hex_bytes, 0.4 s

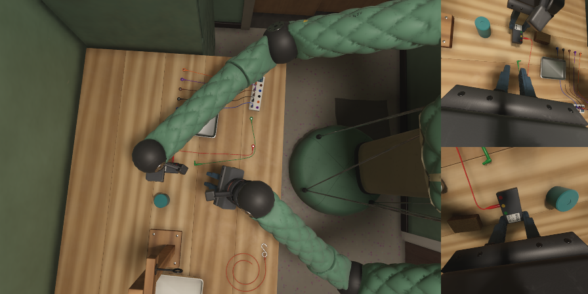R -198 950 47, -5 100 -9, -6 -9 -99, 34. L -33 865 5, -57 79 23, 23 -11 97, 20. Camera 1014, 0 99 12, 100 0 0

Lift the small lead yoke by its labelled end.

7737536C163775AB1DC75800800800800800800D16
